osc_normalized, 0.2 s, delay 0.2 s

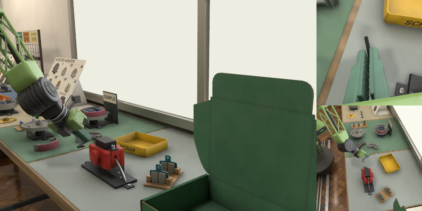R 889 94 47, 38 57 -73, 93 -27 27, 5. Base. Camera 1286 -922 395, -15 97 -21, 99 15 -2

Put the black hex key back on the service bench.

[-0.027, 0.036, -0.088, 0.033, 0.119, -0.167, 1.00, 0.000, 0.000, 0.000]
